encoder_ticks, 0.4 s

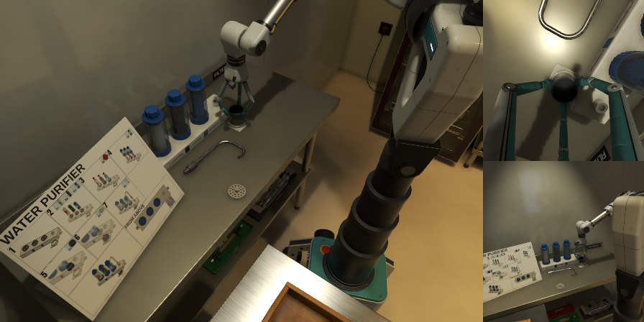R joints 91 53 -123 111 78 -60 87, 509 -280 58, -1 0 -100, 90 -44 -1, 50, tips 0 -30 199, 28 17 199, -27 16 199. Torso joints 458. Base. Camera 270 683 884, 15 -65 -74, -97 -23 0
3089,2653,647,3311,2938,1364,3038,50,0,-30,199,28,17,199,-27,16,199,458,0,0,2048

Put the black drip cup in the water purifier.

3069,2649,644,3302,2914,1378,3042,35,0,-16,196,11,5,194,-9,7,194,460,0,0,2048
